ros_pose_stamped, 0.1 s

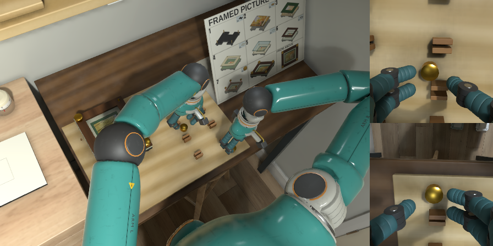R 328 -293 855, 0 0 -100, -9 100 0, 35, tips 0 -27 145, 12 26 146, -12 25 146. L 466 -195 855, 1 1 -100, 1 100 1, 34, tips 0 26 145, 12 -25 147, -12 -26 147. Base. Camera 107 139 1728, 36 -33 -87, -54 -83 10
right_pose: {position: {x: 0.3281, y: -0.2930, z: 0.8547}, orientation: {x: 0.044, y: -0.999, z: 0.001, w: 0.002}}
right_gripper: {position: 0.0351}
right_thumb: {thumb_x: 0.0000, thumb_y: -0.0268, thumb_z: 0.1452}
right_index: {index_x: 0.0115, index_y: 0.0256, index_z: 0.1464}
right_middle: {middle_x: -0.0115, middle_y: 0.0251, middle_z: 0.1462}
left_pose: {position: {x: 0.4663, y: -0.1951, z: 0.8545}, orientation: {x: 0.007, y: 1.000, z: 0.005, w: 0.005}}
left_gripper: {position: 0.0345}
left_thumb: {thumb_x: 0.0000, thumb_y: 0.0261, thumb_z: 0.1454}
left_index: {index_x: 0.0115, index_y: -0.0253, index_z: 0.1466}
left_middle: {middle_x: -0.0115, middle_y: -0.0257, middle_z: 0.1469}
base: {forward: 0.0000, left: 0.0000, turn_left: 0.000}

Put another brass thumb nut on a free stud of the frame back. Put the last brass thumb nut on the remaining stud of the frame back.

right_pose: {position: {x: 0.3274, y: -0.2923, z: 0.8367}, orientation: {x: 0.044, y: -0.999, z: 0.000, w: -0.002}}
right_gripper: {position: 0.0260}
right_thumb: {thumb_x: 0.0000, thumb_y: -0.0193, thumb_z: 0.1452}
right_index: {index_x: 0.0115, index_y: 0.0181, index_z: 0.1464}
right_middle: {middle_x: -0.0115, middle_y: 0.0186, middle_z: 0.1462}
left_pose: {position: {x: 0.4646, y: -0.1946, z: 0.8372}, orientation: {x: 0.008, y: 1.000, z: 0.005, w: 0.005}}
left_gripper: {position: 0.0267}
left_thumb: {thumb_x: 0.0000, thumb_y: 0.0216, thumb_z: 0.1454}
left_index: {index_x: 0.0115, index_y: -0.0213, index_z: 0.1466}
left_middle: {middle_x: -0.0115, middle_y: -0.0207, middle_z: 0.1469}
